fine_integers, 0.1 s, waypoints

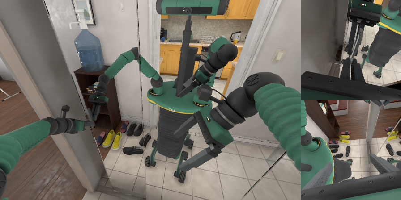R 373 -97 1194, -1 58 -81, 100 -1 -2, 110. L 678 365 1003, 75 -18 -64, -23 -97 1, 6. Base. Camera 118 -6 1548, 83 1 -56, 1 -100 0
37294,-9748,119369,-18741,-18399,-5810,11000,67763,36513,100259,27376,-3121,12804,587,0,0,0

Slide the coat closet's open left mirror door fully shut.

37556,-9467,119371,-18763,-18418,-5764,11000,68387,40098,100261,27501,-2571,13216,0,18,-31,-7
